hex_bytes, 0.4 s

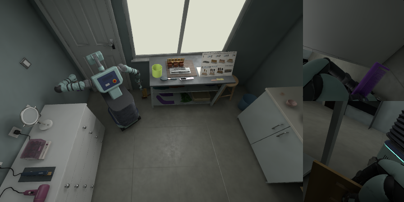R -226 1756 1457, 41 91 -7, 2 -9 -100, 0, tips 13 34 104, 20 46 106, 3 46 105. L -1057 1362 1155, 16 97 20, -25 -15 96, 0, tips 13 -31 104, 18 -41 105, 3 -42 105. Base. Camera 1996, -3 82 57, 100 4 0

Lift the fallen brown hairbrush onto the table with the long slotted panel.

89D83881C8C0812693FFF800800800800800800800800800800800800800800800FFF800800800800800800800800800800800800
